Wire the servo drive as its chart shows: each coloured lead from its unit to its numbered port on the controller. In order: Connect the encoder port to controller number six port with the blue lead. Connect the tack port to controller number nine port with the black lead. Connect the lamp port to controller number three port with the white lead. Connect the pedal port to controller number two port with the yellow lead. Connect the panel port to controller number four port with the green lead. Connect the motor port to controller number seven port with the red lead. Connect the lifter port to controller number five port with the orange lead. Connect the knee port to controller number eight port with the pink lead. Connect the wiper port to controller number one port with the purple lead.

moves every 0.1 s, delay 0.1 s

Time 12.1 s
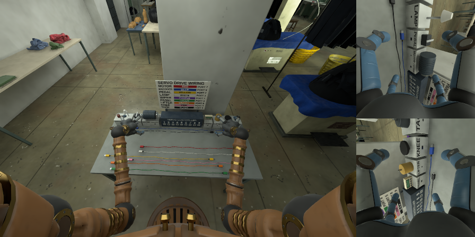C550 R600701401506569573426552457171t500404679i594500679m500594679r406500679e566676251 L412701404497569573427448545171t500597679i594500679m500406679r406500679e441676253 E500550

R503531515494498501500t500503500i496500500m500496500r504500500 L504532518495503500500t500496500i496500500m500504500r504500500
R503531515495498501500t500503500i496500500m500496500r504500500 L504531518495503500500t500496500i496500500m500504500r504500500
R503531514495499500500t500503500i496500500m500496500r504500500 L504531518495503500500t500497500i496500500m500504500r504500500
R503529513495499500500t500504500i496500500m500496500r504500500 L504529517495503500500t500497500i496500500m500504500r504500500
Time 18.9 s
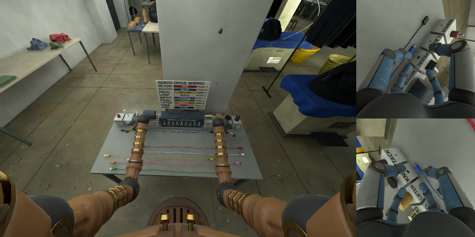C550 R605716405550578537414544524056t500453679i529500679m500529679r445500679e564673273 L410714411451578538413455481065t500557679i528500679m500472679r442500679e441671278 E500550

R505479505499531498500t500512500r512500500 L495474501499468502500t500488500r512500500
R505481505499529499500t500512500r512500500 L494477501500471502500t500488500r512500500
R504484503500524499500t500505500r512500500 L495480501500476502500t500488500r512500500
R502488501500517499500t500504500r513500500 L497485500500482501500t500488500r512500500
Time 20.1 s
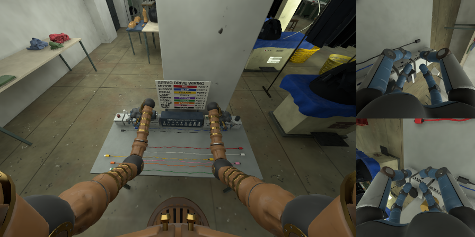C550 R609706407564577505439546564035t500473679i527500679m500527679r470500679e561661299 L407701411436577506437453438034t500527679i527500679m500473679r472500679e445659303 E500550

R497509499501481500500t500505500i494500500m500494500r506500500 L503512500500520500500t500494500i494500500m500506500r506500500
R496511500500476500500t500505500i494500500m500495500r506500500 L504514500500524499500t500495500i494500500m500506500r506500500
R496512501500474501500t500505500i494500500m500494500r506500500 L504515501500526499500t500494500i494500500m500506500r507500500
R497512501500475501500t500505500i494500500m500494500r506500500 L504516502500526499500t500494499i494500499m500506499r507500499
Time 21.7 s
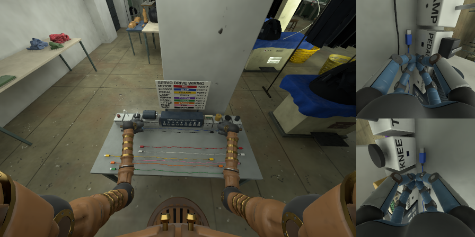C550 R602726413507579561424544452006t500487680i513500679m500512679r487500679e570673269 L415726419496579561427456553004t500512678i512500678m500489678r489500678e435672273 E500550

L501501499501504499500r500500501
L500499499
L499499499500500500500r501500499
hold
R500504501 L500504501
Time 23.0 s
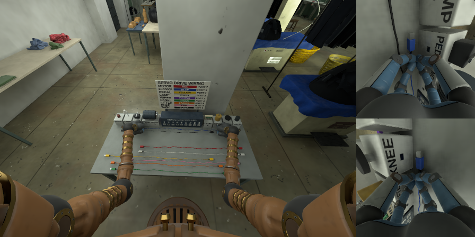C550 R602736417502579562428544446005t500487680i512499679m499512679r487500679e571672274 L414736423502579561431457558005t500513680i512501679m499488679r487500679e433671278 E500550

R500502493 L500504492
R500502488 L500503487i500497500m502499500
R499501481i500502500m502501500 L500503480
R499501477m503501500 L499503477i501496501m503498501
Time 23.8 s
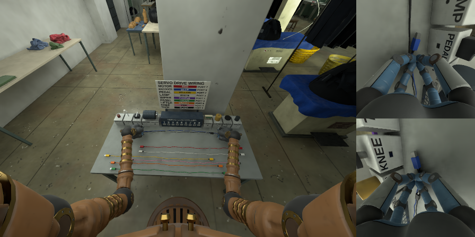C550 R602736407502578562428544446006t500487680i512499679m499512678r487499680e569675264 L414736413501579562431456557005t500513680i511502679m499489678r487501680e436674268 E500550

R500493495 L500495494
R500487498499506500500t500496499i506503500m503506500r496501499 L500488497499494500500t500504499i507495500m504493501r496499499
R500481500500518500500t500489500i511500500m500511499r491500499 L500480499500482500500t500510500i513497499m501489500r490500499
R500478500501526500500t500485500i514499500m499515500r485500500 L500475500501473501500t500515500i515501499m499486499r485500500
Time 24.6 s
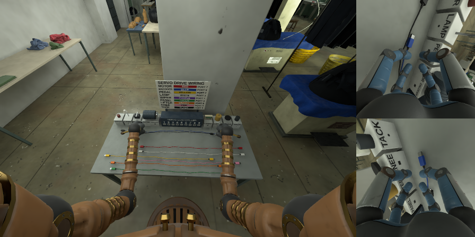C550 R603724405529578555412544484037t500472679i528500679m500528679r472500679e567675263 L413723410474579556412456520037t500528679i528499679m501472679r473500679e439674267 E500550

R503477504500531499500 L496474502500467502500
R504477504500532499500 L496473501500467502500
R505477504500532499500 L495473501500468501500
R505478504500531499500 L495474502500469501500
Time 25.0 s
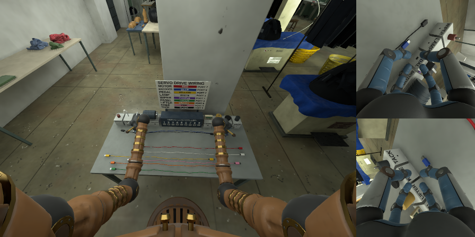C550 R606715406551578536414544526038t500471679i529500679m500529679r471500679e565672276 L410712410449578537414455476039t500529679i529500679m500471679r471500679e441670280 E500550

R504479503500528499500 L495476502500470501500
R504482503499524499500 L496479501500475501500
R503487502499518499500 L497484500500482501500
R502491500500511500500 L498489499499489500500
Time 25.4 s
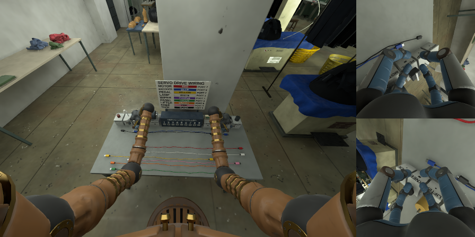C550 R608707406562577515431545557038t500471679i529500679m500529679r471500679e563665293 L408703410438577516430455445039t500529679i529500679m500470679r471500679e443662297 E500550

R501495499500505500500 L499494499499495500500
hold
hold
hold
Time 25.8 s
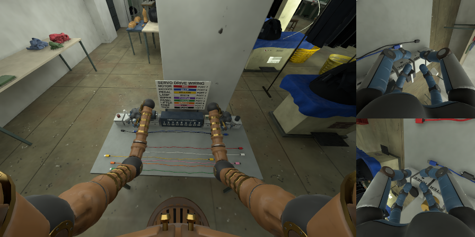C550 R609705406564577506440545566038t500471679i529500679m500529679r471500679e563662298 L407700410436577506439454436039t500529679i529500679m500470679r471500679e443660302 E500550

R503508498500501500500 L497511500500499500500
R507519496500503500500 L494524501500498500500
R509527495500504500500 L492533502501497500500
R508531495500505500500 L492538502501496500500
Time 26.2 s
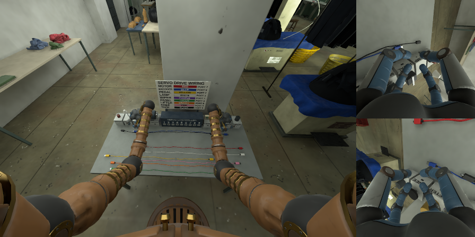C550 R610709406564577504442546567038t500471679i529500679m500529679r471500679e563662298 L405705411436576505440454435039t500529679i529500679m500470679r471500679e443659303 E500550

R507534496500505500500 L493541500501496499500
R505534496500505500500 L495540500501497499500
R502528497500504501500 L498534499501498500500
R501520498501503501500 L500525499501499500500
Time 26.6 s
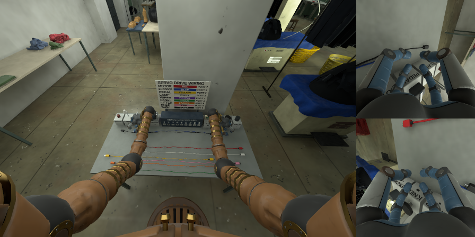C550 R614724404565576498448546571038t500471679i529500679m500529679r471500679e564661301 L402723411435576501444454431039t500529679i529500679m500470679r471500679e443657306 E500550

R500515498 L500517499501499499500
R499513498 L500513499
R499509499 L500510498
R500506499t500503500i496500500m500497500r504500500 L500506498t500497500i497500500m500504500r503500500
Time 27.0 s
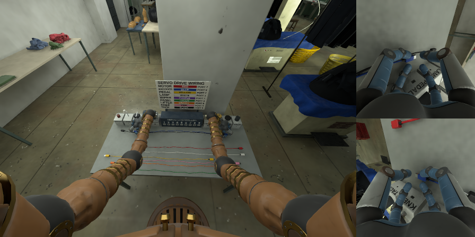C550 R614732404564577497449546573038t500471679i529500679m500529679r471500679e564659303 L402732411435576500446454430039t500529679i529500679m500470679r471500679e443655309 E500550

R500504499t500509500i491500500m500491500r509500500 L500504499t500492500i491500500m500510500r509500500
R500503499t500505500i496500499m500496499r504500499 L500503499t500495500i496500499m500504499r504500499
Rt500505498i493500497m500493497r507500497 Lt500496498i493500497m500507497r507500497
Rt500506496i489500494m500489494r511500494 Lt500493496i488499494m501512494r512500494
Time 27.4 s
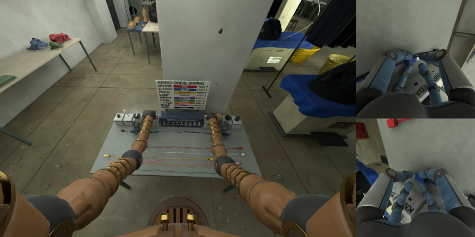C550 R614735404564577497449545573027t500478679i524500679m500524679r477500679e564659303 L402735411436577501445455430026t500523679i523501679m499477679r476500679e443655309 E500550

Rt500509495i485501493m500485493r514500493 Lt500490495i484499493m501516493r515500493
hold
R499494499 L500494499r506500497
R499489499i491504495r502500499 L501488499t500499500r503500499
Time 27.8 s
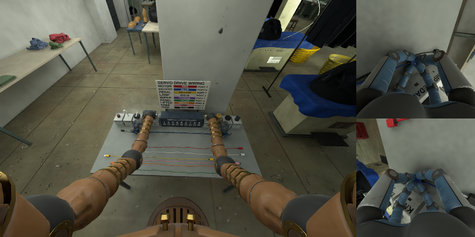C550 R614735404564577497449545573013t500486674i518496676m496518676r489500673e564659303 L402735411436577501445455430012t500514674i518504677m496483677r488500673e443655309 E500550

R498482498e495498502 L502482499
R497478498e495498502 L502479498
R498485499e498498504 L501485498
hold
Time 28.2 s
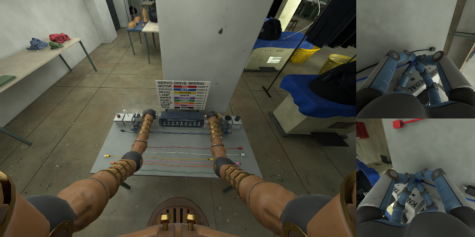C550 R613728404564577497449545573012t500486674i517495676m496517676r489500672e563660301 L403729411436577501445455430011t500514674i517505677m496483677r489500673e443656307 E500550

L500499500
hold
hold
hold
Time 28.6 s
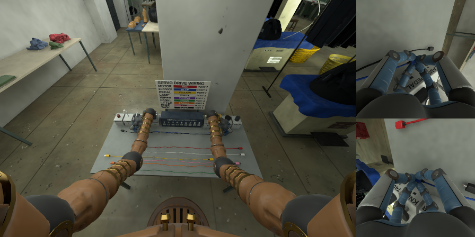C550 R613727404564577497449545573012t500486674i517495676m496517676r489500672e563660302 L403727411436577501445455430011t500514674i517505677m496483677r489500673e443656307 E500550

R500497498 L500498498
hold
L500498499
hold
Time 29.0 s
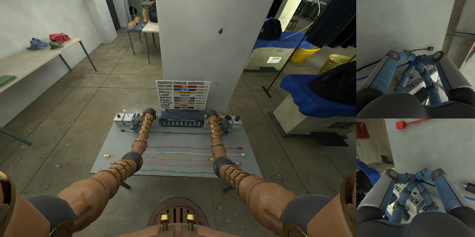C550 R613727404564577497449545573012t500486674i517495676m496517676r489500672e563660302 L403727411436577501445455430011t500514674i517505677m496483677r489500673e443656307 E500550

hold
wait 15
R494490495500495500500 L501494496500505500500
R486481492501489500500 L503488493500511500500
R473477489501483499500 L507482488501517500500
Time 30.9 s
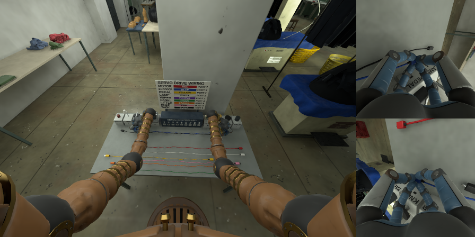C550 R612725403564577499447545571012t500486674i517495676m496517676r489500672e562661299 L403726411436577503443455432011t500514674i517505677m496483677r489500673e443657304 E500550

R460478488501478499500 L511479486502522501500
R453483491502476499500 L516482487502524501500
R450489494502476499500 L521485489502524501500
R449494497501476499500 L524490492502524501500
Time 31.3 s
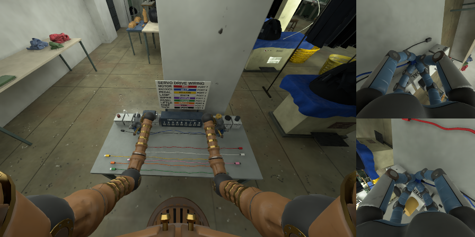C550 R596716400562576521427544553012t500486674i517495676m496517676r489500672e561670282 L409718407440577524424456451011t500514674i517505676m496483677r489500673e443668286 E500550

R450497498501476499500 L526493494502524501500
R450499498501476500500 L527496494502524501500
R450500499502476500500 L526498495502524501500
R450502500502476500500 L526501496502524500500
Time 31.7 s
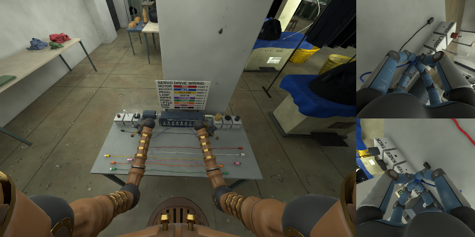C550 R573714400551575543414545523012t500486674i517495676m496517676r489500672e559674269 L420715405452575546412456481011t500514674i517505676m496483677r489500673e443673270 E500550

R450504500502476500500 L527503498502524500500
R450505502502476500500 L526505499502524500500
R451507503502476500500 L525507500502524500500
R452508504502476501500 L525509502502524500500
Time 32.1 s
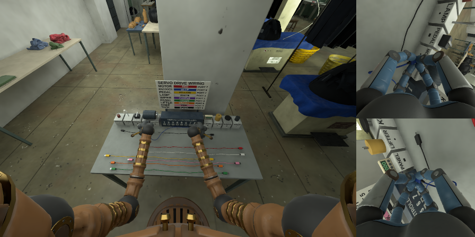C550 R550716402532573560411545492012t500486674i517495676m496517676r489500672e559675261 L433716406472574561411455513011t500514674i517505676m496483677r489500673e444676259 E500550

R453509504502476501500 L524509503502524500500
R456510505502477500500 L521510503502522500500
R461510505501480500500 L518510503502520499500
R472507505501485501500 L514508503502515499500
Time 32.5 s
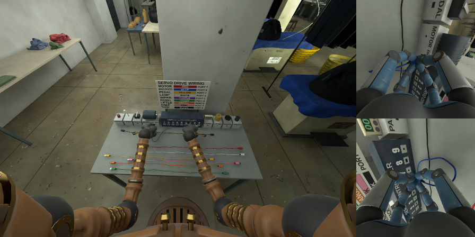C550 R528720404510572569420546462012t500486674i517495676m496517676r489500672e559676259 L444720407494572569422454542011t500514674i517505676m496483677r489500673e444676255 E500550

R483504503501490501500 L508505502501509500500
R493502501501495501500 L504501500500505500500
hold
R501500499 L500499499
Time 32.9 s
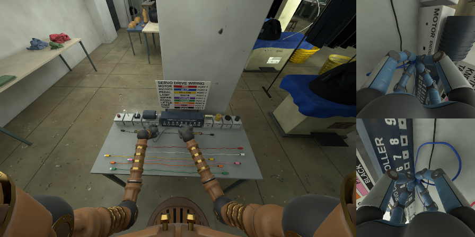C550 R519723406498571570427547451012t500486674i517495676m496517676r489500672e559675259 L449723408506571570429453553011t500514674i517505676m496483677r489500673e444676255 E500550

hold
hold
hold
L501500500
R501500500 L501501500
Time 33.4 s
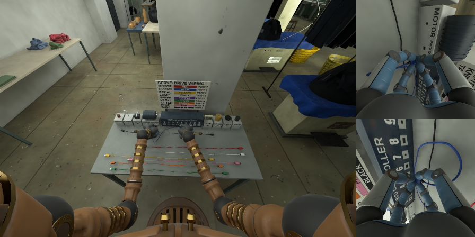C550 R519723406498571570427546451012t500486674i517495676m496517676r489500672e559675259 L449723409506571570429454554011t500514674i517505676m496483677r489500673e443676255 E500550

L501500499
hold
hold
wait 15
R505505508 L496505508
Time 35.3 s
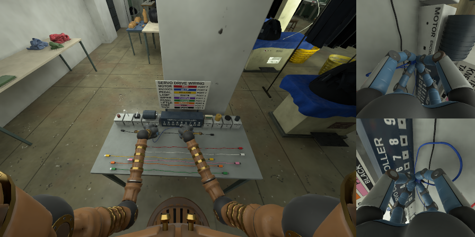C550 R519723406498571570427546451012t500486674i517495676m496517676r489500672e559675260 L449723409506571570429454554011t500514674i517505676m496483677r489500673e443676255 E500550

R509512518 L492511517
R507512520 L494510520
R503507517 L499507517
R501502512 L501503512
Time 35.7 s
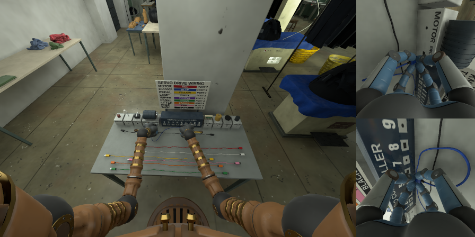C550 R521727413498571570427546451011t500486674i517495676m496517676r489500672e558675265 L447727415506571570429454554011t500514674i517505676m496483677r489500673e442675261 E500550

R500500508 L501499507
R500499504 L501498504
R501499503 L500499503
R501499503 L500499503
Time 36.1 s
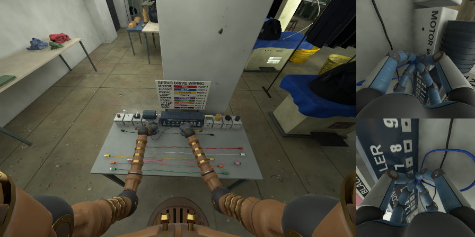C550 R521728417498571570427546451011t500486674i517495676m496517676r489500672e558674269 L447728419506571570429454554011t500514674i517505676m496483677r489500673e442674265 E500550

R500499502 L500499502
R500499502 L501499502
R500499502 L501499502
hold
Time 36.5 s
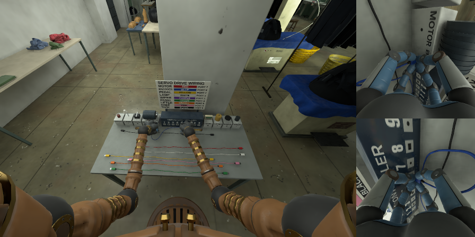C550 R522728418498571570427546450012t500486674i517495676m496517676r489500672e557673270 L447728421506571570429454554011t500514674i517505676m496483677r489500673e442674267 E500550

hold
R501499500
hold
R501499500500500500500
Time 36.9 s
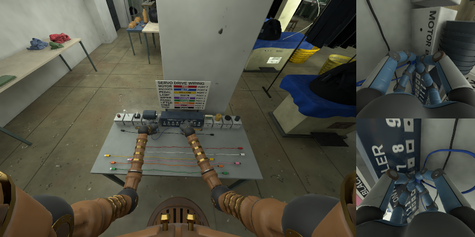C550 R522728419498571570427546450012t500486674i517495676m496517676r489500672e557673271 L447728421506571570429454554011t500514674i517505676m496483677r489500673e442674267 E500550

hold
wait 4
L501500502
L501500503
hold
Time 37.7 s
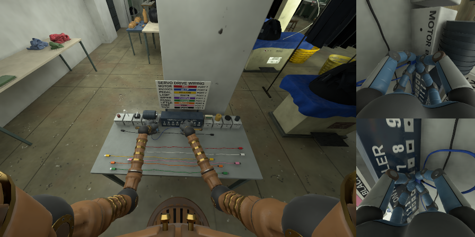C550 R522728419498571570427546450012t500486674i517495676m496517676r489500672e557673271 L447728422506571570429454554011t500514674i517505676m496483677r489500673e442674268 E500550

hold
L500499500
hold
hold
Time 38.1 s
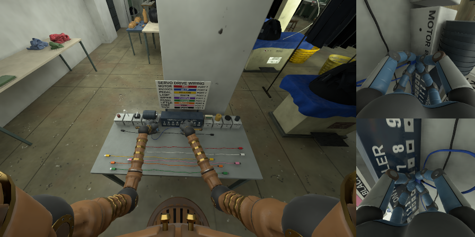C550 R522728419498571570427546450012t500486674i517495676m496517676r489500672e557673271 L447728422506571570429454554011t500514674i517505676m496483677r489500673e441674268 E500550

hold
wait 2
R500500500506501501500t500502499i489505494m504488494r504500498 L501500501507499498500t500497499i487495493m504513493r505500497
R500501501512502502500t500508495i481505488m504481488r512500492 L501501502513499497500t500492495i480495487m504520487r513500491
R500502502514501502500i481505488m504480487r512500492 L501502502513499497500i479495487m504521486r513500491
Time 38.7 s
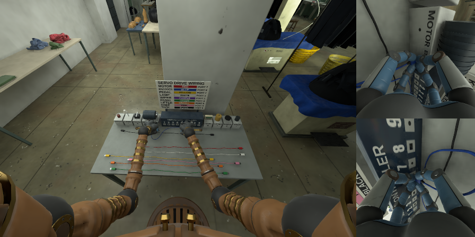C550 R522728419498567574426548454010t500487674i516495675m496516676r490500672e558673270 L447729422507567574428452550009t500513674i516505676m496484676r489500673e442674266 E500550

R500501505512501502500i481505488r512500492 L501500505512498498500t500493495
R500501506508501501500 L501500508508499499500r513501492
R500501507505500500500 L501500509505500499500i480494488
R500500508504500500500 L501501508504500500500
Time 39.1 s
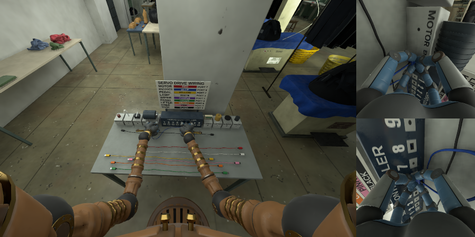C550 R521729422498556583424553462008t500488673i515494674m495516675r491501671e558674267 L447729425507556583426447542007t500511673i515506675m495485675r491499672e442675263 E500550

R501500508 L500500507503500500500
R501499506500500500500 L500499508501500500500
R501498506498500500500 L500499508499500500500
L500499508499500500500
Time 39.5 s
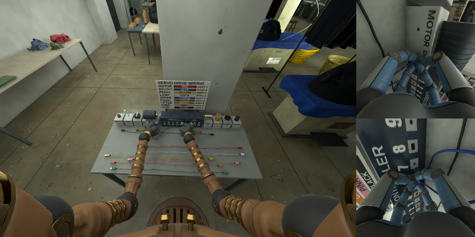C550 R521729423498555583424553463008t500488673i516493674m496515675r491501671e558674268 L447729425507555583426447541007t500511673i515506675m495485675r491499672e442675264 E500550

hold
hold
hold
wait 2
R500499500 L500499502
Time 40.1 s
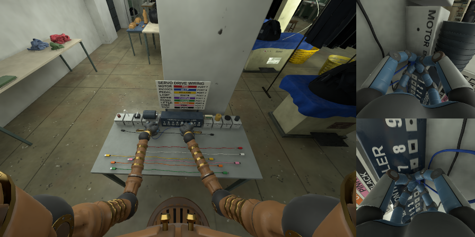C550 R521729423498556583424553462008t500488673i516493674m496515675r492501671e558674268 L447729425508556583426447542007t500511673i515506675m496484675r491499672e442675264 E500550

R500499496 L500499497
R500499496 L500499497
hold
hold
